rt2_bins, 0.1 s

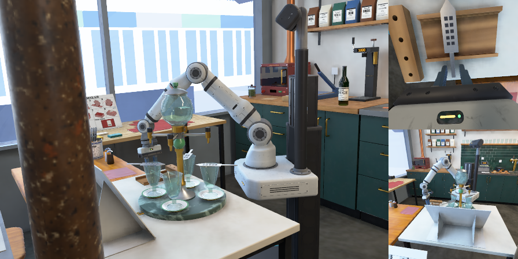R 578 -122 22, -8 15 -99, 88 48 0, 30. Base. Camera 496 1560 557, -8 -98 -20, -99 9 -5

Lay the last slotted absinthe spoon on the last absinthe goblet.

0 128 128 128 128 128 128 251 128 128 128
